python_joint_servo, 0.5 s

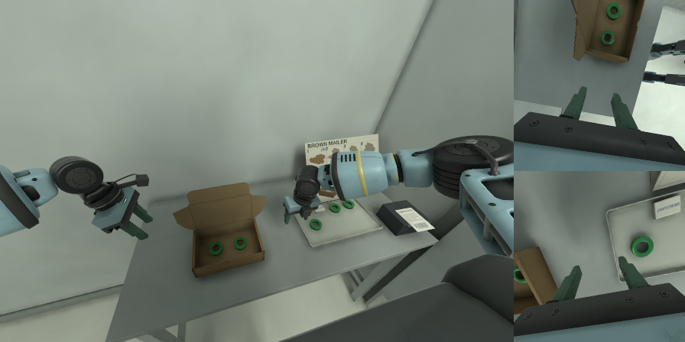R joints 109 45 -121 98 85 -59 56, 492 -269 86, 10 0 -100, -1 -100 -1, 67. L joints 109 48 -100 98 102 -72 -43, 494 213 205, 0 -26 -97, -100 1 0, 46. Torso joints 489. Base. Head -15 37. Camera 135 -22 626, 77 -20 -61, -25 -97 0
right.servo_j([1.905, 0.779, -2.115, 1.714, 1.477, -1.022, 0.971])
right.gripper.move(0.067)
left.servo_j([1.895, 0.834, -1.747, 1.702, 1.786, -1.249, -0.754])
left.gripper.move(0.046)
torso.move(0.489)
base.move(0.000, 0.000, 0.000)
head.move(-0.255, 0.653)

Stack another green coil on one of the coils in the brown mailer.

right.servo_j([1.870, 0.938, -2.148, 1.613, 1.508, -0.965, 0.712])
left.servo_j([1.890, 0.833, -1.749, 1.699, 1.787, -1.247, -0.758])
torso.move(0.490)
head.move(-0.254, 0.653)
